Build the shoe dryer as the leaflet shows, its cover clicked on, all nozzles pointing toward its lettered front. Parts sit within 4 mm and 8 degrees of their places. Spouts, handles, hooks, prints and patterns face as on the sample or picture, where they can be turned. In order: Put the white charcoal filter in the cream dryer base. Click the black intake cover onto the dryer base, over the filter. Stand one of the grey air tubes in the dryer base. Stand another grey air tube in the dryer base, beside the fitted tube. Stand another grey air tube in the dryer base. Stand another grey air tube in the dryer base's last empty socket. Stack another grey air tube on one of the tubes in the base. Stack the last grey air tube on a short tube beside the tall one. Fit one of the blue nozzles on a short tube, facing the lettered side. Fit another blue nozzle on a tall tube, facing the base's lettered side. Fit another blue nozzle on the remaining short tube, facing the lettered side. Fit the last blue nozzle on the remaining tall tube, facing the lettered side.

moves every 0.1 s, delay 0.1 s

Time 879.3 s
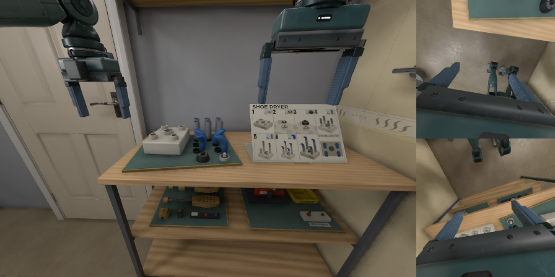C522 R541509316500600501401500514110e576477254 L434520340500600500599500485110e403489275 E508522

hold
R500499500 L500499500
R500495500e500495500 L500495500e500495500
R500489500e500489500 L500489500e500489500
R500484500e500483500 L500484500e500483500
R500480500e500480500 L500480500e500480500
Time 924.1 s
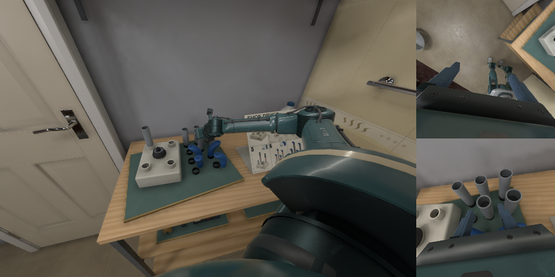C536 R492603405474564572593498535053e574549339 L372515255500600500576500565110e399484189 E459536

R493514515
R494513515
R495511513
R497507508
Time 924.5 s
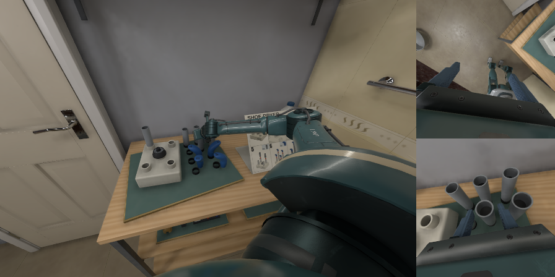C536 R490609411474564572594498535053e569552341 L372515255500600500576500565110e400484189 E459536

R498504504500500500476
hold
R500501501
hold
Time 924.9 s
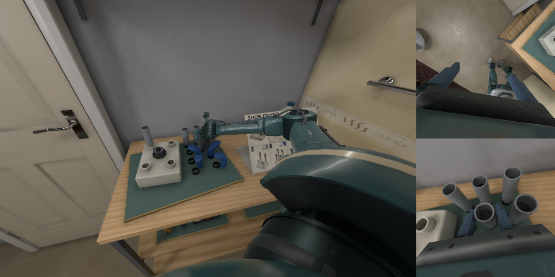C536 R490610412474564572594498535035e568552341 L372515255500600500576500565110e400484189 E459536

hold
hold
R500500500500500500494
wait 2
R500490500
R499479500
R493471497500499500500e502487501
